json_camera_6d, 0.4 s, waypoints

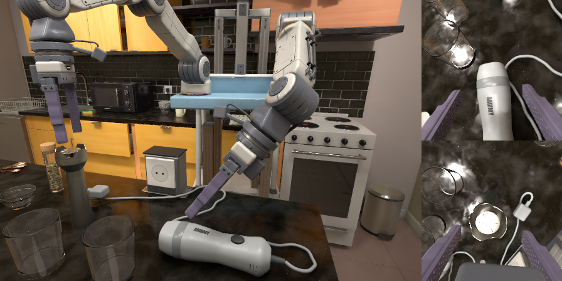R -296 -19 489, 3 96 28, -22 -27 94, 80. L -17 116 434, -62 76 21, 27 -4 96, 80. Camera 344, 0 -96 -29
{"right": {"position": [-0.296, -0.019, 0.489], "rotation": [-0.976, 0.085, -0.202, -0.218, -0.265, 0.939], "gripper": 0.080}, "left": {"position": [-0.017, 0.116, 0.434], "rotation": [-0.736, -0.652, 0.181, 0.273, -0.041, 0.961], "gripper": 0.080}}

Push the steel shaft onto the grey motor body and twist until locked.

{"right": {"position": [-0.297, 0.041, 0.499], "rotation": [-0.970, 0.069, -0.233, -0.243, -0.287, 0.927], "gripper": 0.080}, "left": {"position": [-0.055, 0.190, 0.450], "rotation": [-0.749, -0.637, 0.183, 0.269, -0.040, 0.962], "gripper": 0.080}}
